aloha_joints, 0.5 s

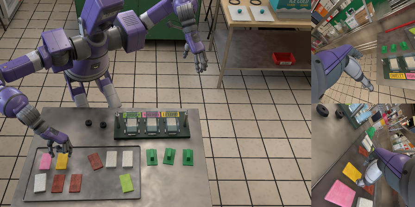R joints 105 87 -74 110 101 -47 -53, 503 -352 875, 33 -17 -93, 46 89 0, 35, tips 16 12 125, 15 81 125, 6 43 74, -10 40 66. L joints 20 123 39 105 107 -70 35, 500 294 1132, 0 0 -100, -100 0 0, 96, tips 15 12 123, 21 -106 124, 4 -106 125, -13 -107 122. Torso joints 316. Base. Camera 1419 -445 2019, -61 37 -70, 50 87 3
[0.353, 2.145, 0.679, 1.827, 1.859, -1.220, 0.617, 1.00, 0.015, 0.012, 0.123, 0.021, -0.106, 0.124, 0.004, -0.106, 0.125, -0.013, -0.107, 0.122, 1.831, 1.526, -1.297, 1.925, 1.764, -0.817, -0.921, 0.36, 0.016, 0.012, 0.125, 0.015, 0.081, 0.125, 0.006, 0.043, 0.074, -0.010, 0.040, 0.066, 0.316, 0.000, 0.000, 0.000]

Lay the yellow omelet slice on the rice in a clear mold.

[0.353, 2.145, 0.679, 1.827, 1.859, -1.221, 0.617, 1.00, 0.015, 0.012, 0.123, 0.021, -0.106, 0.124, 0.004, -0.106, 0.125, -0.013, -0.107, 0.122, 1.764, 1.519, -1.334, 1.912, 1.748, -0.723, -0.955, 0.30, 0.016, 0.017, 0.125, 0.015, 0.076, 0.125, 0.006, 0.043, 0.074, -0.010, 0.040, 0.066, 0.316, 0.000, 0.000, 0.000]
